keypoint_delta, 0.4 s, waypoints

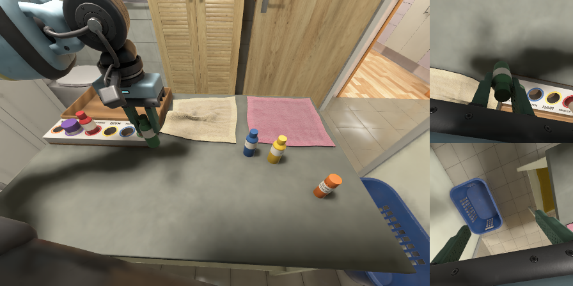R 558 160 88, 0 100 0, -98 0 20, 110. L -160 264 282, 1 100 -1, -100 1 5, 30. Base. Head 11 49. Camera 376, 0 75 66, 100 0 0

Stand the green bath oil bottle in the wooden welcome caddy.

R500500500500500500500500500 L450501551506500500492500501 E499500
